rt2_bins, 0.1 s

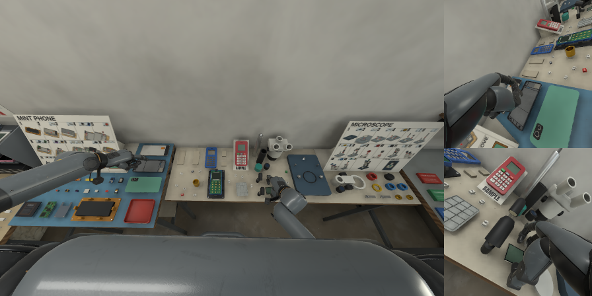R 379 -247 2, 0 1 -100, 100 -3 0, 27, tips 17 16 107, 27 76 109, 6 44 75, -13 40 67. L 424 416 140, 1 0 -100, -83 56 -1, 0, tips 35 -77 95, 30 -110 121, 6 -40 65, -13 -37 59. Base. Camera 121 1 757, 56 1 -83, 2 -100 0

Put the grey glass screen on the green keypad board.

0 128 128 127 128 128 128 184 128 128 128 128 128 128 128 128 128 128 128 128 128 128 128 128 128 128 255 128 128 128 128 128 128 128 128 128 128 128 128 128 128 128
